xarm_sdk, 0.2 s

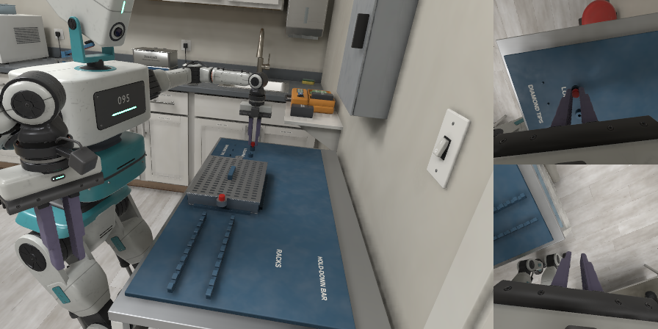R 330 -400 159, 0 0 -100, -36 -93 0, 22. L 372 526 51, 0 0 -100, 98 18 0, 16. Base. Camera 711 -708 533, -25 87 -42, 95 31 7
right.set_servo_cartesian([330.3, -399.8, 159.4, 180.0, -0.1, -20.8])
right.set_gripper_position(144)
left.set_servo_cartesian([372.1, 525.5, 50.6, -180.0, -0.1, 100.2])
left.set_gripper_position(107)
base.move(0.0, 0.0, 0.0)

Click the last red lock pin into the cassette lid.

right.set_servo_cartesian([330.2, -400.0, 159.4, 180.0, -0.1, -20.8])
left.set_servo_cartesian([371.8, 521.6, 87.6, -180.0, -0.1, 100.1])
left.set_gripper_position(1)
